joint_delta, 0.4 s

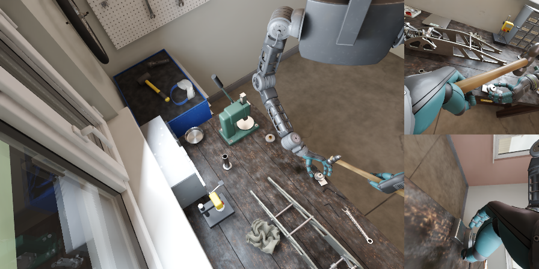R joints 2 14 -42 83 74 -32 -133, 411 57 27, 67 36 -65, -42 91 8, 57, tips 14 14 125, 21 79 126, 4 94 128, -11 89 123. L joints 5 45 -18 95 84 -70 6, 420 236 160, -51 -53 -68, -86 38 34, 0, tips 10 -57 112, 20 -40 109, 5 -39 70, -9 -36 63. Torso joints 664. Base. Camera 968 -103 1243, -43 -35 -83, -36 91 -20

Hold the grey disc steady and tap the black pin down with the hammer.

R511492500486503498498501t500499500i500500500m500504500r500505500 L530488486487493487504500t494495496i500503498m500501499r500499499 B500500500
